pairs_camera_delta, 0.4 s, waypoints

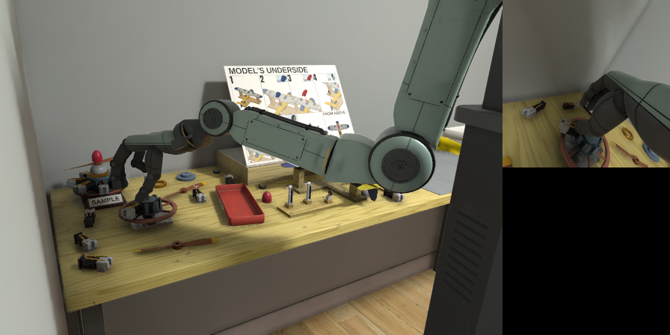R -266 42 825, -42 86 27, -83 -49 27, 36, tips 18 24 150, 31 79 150, 8 79 150, -14 49 79. Camera 1196, 2 -95 -31

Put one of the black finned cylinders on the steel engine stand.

position x=-4 y=+13 z=-11 rotation rx=+0.0 ry=-0.1 rz=+0.0 grip=-8 thumb thumb_x=+2 thumb_y=+8 thumb_z=-1 middle middle_x=+0 middle_y=+0 middle_z=+0 ring ring_x=+0 ring_y=+0 ring_z=+0
